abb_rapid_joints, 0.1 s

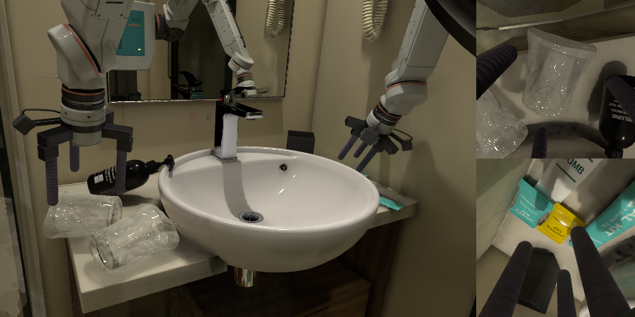R joints 128 -1 -18 105 117 -20 -17, 681 -368 74, 50 -3 -87, -87 4 -50, 51. L joints 129 -2 -10 91 25 -31 85, 695 317 101, 21 5 -98, 97 10 21, 112. Torso joints 757. Camera 44 382 361, 82 -49 -31, -50 -87 6
T_ROB_R: MoveAbsJ [127.6,-1.3,-17.7,104.6,117.4,-20.3,-17.0], vmax, fine, tool0;
T_ROB_R: g_MoveTo 50.8;
T_ROB_L: MoveAbsJ [129.0,-1.8,-10.4,91.3,24.6,-30.9,85.4], vmax, fine, tool0;
T_ROB_L: g_MoveTo 112.0;
Set_torso [757.2];

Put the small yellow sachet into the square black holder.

T_ROB_R: MoveAbsJ [123.6,1.7,-15.2,97.4,109.7,-16.2,-12.4], vmax, fine, tool0;
T_ROB_L: MoveAbsJ [125.3,-2.7,-11.0,89.2,24.5,-28.3,85.6], vmax, fine, tool0;
